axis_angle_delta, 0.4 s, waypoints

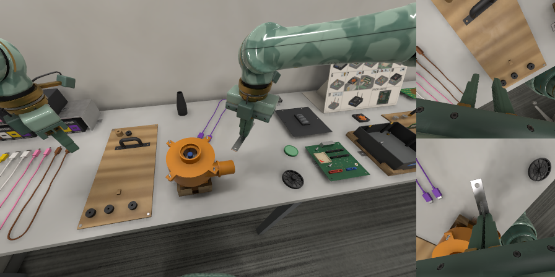R 492 -105 976, 0 -2 -100, -53 -85 2, 2. L 438 358 983, -1 -1 -100, -62 -78 1, 25. Base. Head 0 48. Camera 179 0 1291, 67 0 -74, 0 -100 0

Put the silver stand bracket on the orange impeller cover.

right position: -2.4 6.0 1.8; rotation: 0.01 0.01 1.00 25.2; gripper: 0.0
left position: 0.0 0.0 0.0
base: 0.0 0.0 0.0
